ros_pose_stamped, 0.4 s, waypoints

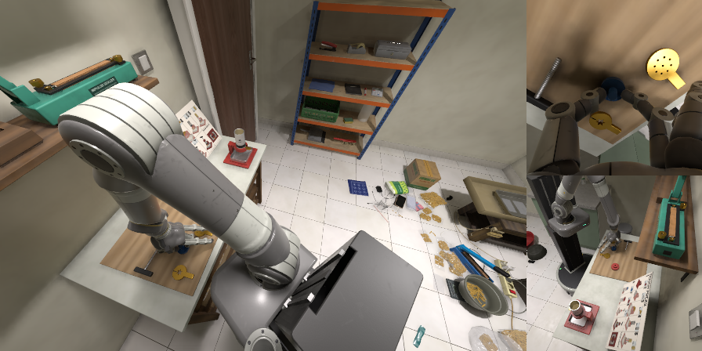R 400 195 847, 0 0 -100, -38 -93 0, 25, tips 0 -26 176, 30 124 158, 0 22 178, -30 122 159. Base. Camera -7 104 1627, 44 -43 -79, -71 -71 0
pose: {position: {x: 0.4003, y: 0.1952, z: 0.8469}, orientation: {x: -0.981, y: 0.193, z: 0.000, w: 0.001}}
gripper: {position: 0.0251}
thumb: {thumb_x: 0.0000, thumb_y: -0.0260, thumb_z: 0.1756}
index: {index_x: 0.0303, index_y: 0.1238, index_z: 0.1579}
middle: {middle_x: 0.0000, middle_y: 0.0223, middle_z: 0.1780}
ring: {ring_x: -0.0303, ring_y: 0.1222, ring_z: 0.1593}
base: {forward: 0.0000, left: 0.0000, turn_left: 0.000}

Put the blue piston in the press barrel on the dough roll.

pose: {position: {x: 0.4003, y: 0.1952, z: 0.8469}, orientation: {x: -0.981, y: 0.194, z: -0.002, w: 0.003}}
gripper: {position: 0.0132}
thumb: {thumb_x: 0.0000, thumb_y: -0.0201, thumb_z: 0.1756}
index: {index_x: 0.0303, index_y: 0.1253, index_z: 0.1571}
middle: {middle_x: 0.0000, middle_y: 0.0152, middle_z: 0.1780}
ring: {ring_x: -0.0303, ring_y: 0.1248, ring_z: 0.1573}
base: {forward: 0.0007, left: 0.0000, turn_left: 0.000}
